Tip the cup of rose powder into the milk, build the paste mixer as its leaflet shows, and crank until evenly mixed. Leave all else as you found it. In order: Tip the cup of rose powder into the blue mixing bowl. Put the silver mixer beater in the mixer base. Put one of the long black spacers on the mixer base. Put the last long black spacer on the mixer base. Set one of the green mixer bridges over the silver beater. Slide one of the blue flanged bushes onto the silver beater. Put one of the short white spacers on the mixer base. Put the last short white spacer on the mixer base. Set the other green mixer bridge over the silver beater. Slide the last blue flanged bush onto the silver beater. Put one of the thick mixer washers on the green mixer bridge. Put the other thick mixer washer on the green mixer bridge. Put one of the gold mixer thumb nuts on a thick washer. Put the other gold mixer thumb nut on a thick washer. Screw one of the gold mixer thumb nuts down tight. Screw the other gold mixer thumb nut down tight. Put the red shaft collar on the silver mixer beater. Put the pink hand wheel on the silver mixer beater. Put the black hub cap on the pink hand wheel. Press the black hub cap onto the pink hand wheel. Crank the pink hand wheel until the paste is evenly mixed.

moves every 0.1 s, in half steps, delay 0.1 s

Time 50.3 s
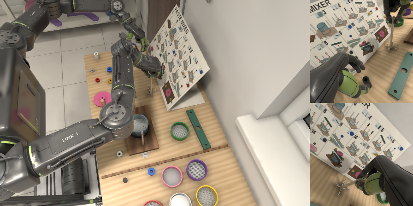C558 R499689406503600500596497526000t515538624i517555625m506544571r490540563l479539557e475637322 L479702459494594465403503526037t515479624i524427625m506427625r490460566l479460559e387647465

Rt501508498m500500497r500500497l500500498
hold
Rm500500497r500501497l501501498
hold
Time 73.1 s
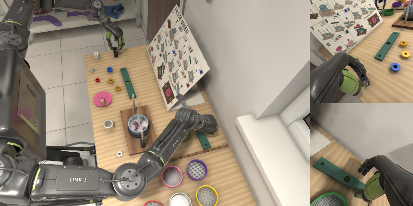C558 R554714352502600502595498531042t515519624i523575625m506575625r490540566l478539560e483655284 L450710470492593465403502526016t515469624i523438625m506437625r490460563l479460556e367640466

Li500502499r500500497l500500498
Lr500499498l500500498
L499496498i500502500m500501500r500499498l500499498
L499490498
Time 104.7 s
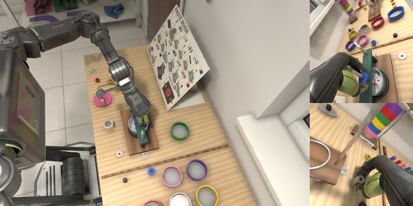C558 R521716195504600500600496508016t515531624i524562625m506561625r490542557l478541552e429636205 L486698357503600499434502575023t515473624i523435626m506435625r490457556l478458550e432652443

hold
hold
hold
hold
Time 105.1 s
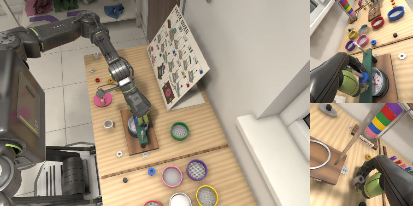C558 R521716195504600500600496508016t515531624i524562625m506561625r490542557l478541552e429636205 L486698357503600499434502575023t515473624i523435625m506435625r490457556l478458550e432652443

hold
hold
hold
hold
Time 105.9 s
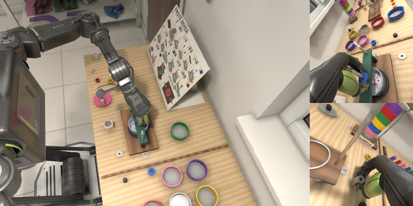C558 R521716195504600500600496508016t515531624i524562625m506561625r490542557l478541552e429636205 L486698357503600499434502575023t515473624i523435625m506435625r490457556l478458550e432652443

R494478500 L498506501
R487458501500496500500 L497510503
R480438499500492500500 L497512503t500494499i500503500m500502500
R469420494500488500500 Lt500498500i500501500m500501500
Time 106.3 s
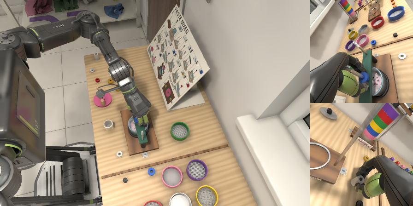C558 R519710195504600500599496510016t515531624i524562625m507562625r490542557l478541552e427635205 L486699357503600499434503575023t515474624i523436625m507436625r490457556l478458550e432652443

R460410494500484500500e445496488 Lt500501500i500499500m500499500
R455406496500482500500e446502492 Lt500503500i500497500m500497500e502498499
R452406500500482500500t501507499 Lt500505500i500495500m500495500
R452408510500482500500i499498499m499496498 Lt500509500i500491500m500490500r500500503l500502504
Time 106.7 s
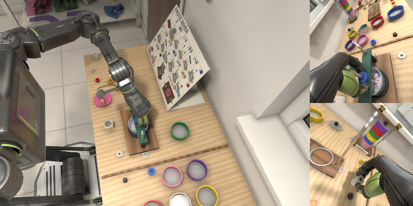C558 R510691194504600500598496522016t514531624i524561625m507562625r490542557l478541552e415634202 L486699357503600500434502575026t514474624i523433625m507433625r490457556l478458550e432652443

R452416524502480501500t501508498i499497499r500501499l500500499 Lt501510501m499493500r500501504l500501503
R457430546502480501500 L499492502t501510501i500494500r500502507l501502505
R461448568499482502500 L497476503t501509501i500496500m500498500r500501504
R467468584499482502500 L499450502t500502500i500499500m500499500r500500504l500500502
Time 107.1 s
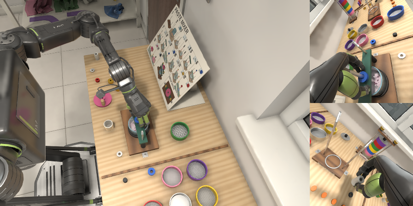C558 R501674201504600501593496536015t515532624i523562625m506562624r490543557l478541551e405633202 L486698357503600500434502575044t515484624i523425625m506425625r490459562l478460555e432651443

R470484596502482501500 L499428502t500497500i500501500r500500502l500500502
R473494600502482501500e485504500 L498416501t499495500m500501500r500500502
R475498603502482501500e489506501 L495414503t500494500i500503500m500503500r500501502l501501503
R477498603502482501500 L490422516i500502500m500502500l501500502
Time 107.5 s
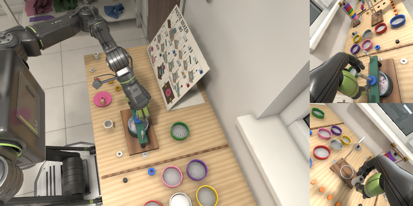C558 R495671222503600501588496548015t515532624i523562625m506562624r490543557l478541551e399633202 L486683358503600499434502575042t515482624i523425625m506425625r490459565l478461558e433644444

R477498603500482500500 L481434534500496500500t500498500
R477498603500482500500 L466448557500492500500t500496499i500502500m500501500
R477496603502482501500 L455466575500488500500t499500500i501500500m500500501e434478555
R477496603500482500500 L450478586500488500500t500501500
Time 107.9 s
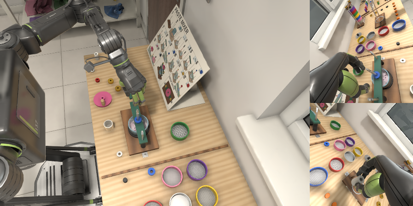C558 R489671247503600502579497561015t515532624i523562625m506562624r490543557l478541551e401632202 L479669369504600500430503571036t515478624i524428625m506427625r490460566l479461559e424636452

R479498602500482500500 L447486591500488500500
R485498604502482501500 L444490593500486500500
R489498605502482501500 L445494591499486502500i499500500m500501499
R493498604500482500500 L447498591499488502500
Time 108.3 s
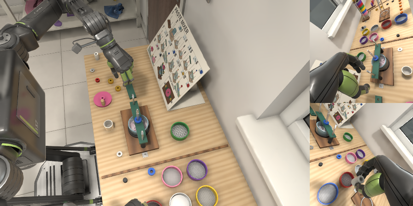C558 R486671270502600502570497571015t515532624i523562625m506562624r490543557l478541551e413632202 L467667389504600500423503564038t515480624i524427625m506427626r490460566l479461559e401635464

R496500602500482500500 L447502591500488500500
R497498603500482500500 L446506593500486500500e374490514
R499498603500482500500 L447512591500486500500
R505498605500482500500 L447520589500486500500
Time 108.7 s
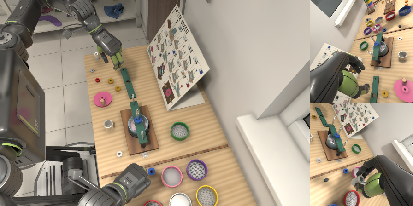C558 R486671293502600502559497580015t515532624i523562625m506562624r490543557l478541551e435633207 L455668410504600500417504556037t515480624i523427625m506428625r490460566l479461559e373634467

R508500603502482501500e608504552 L450528588499488502500
R510498602502482501500e602500560 L450536586499488502500
R512498603501482498500e597498571 L451544582500486500500
R511500600501482498500 L454550581500486500500
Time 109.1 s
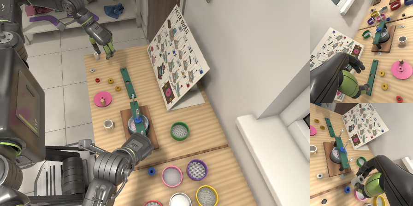C558 R488672317501600503547497588015t515532624i523562625m506562624r490543557l478541551e458634221 L444677429504600499412504547037t515480624i523427625m506428625r490460566l479461559e349631461

R512498596501484498500 L457552577500486500500
R510504579500486500500 L458558574500486500500e451492475
R505508557502490501500 L456562571500486500500
R502508532502494499500 L457564569502488501500
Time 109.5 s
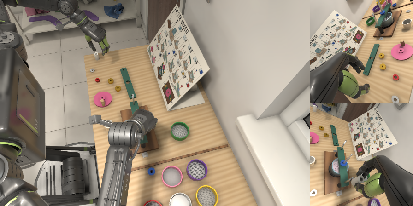C558 R490673335500600503538497593015t515532624i523562625m506562624r490543557l478541551e471635236 L435690446504600499407504538037t515480624i523427625m506428625r490460566l479461559e338628456

R501506511 L457564567502488501500
R500504500 L460560564501488498500
L466554559501488498500
L474540543502492501500
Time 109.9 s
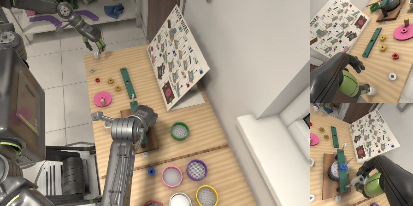C558 R490674336501600503537497593015t515532624i523562625m506562624r490543557l478541551e472636238 L427702459505600499405505530037t515480624i523427625m506428625r490460566l479461559e335628454

L485524525502494501500
L493508511
hold
hold
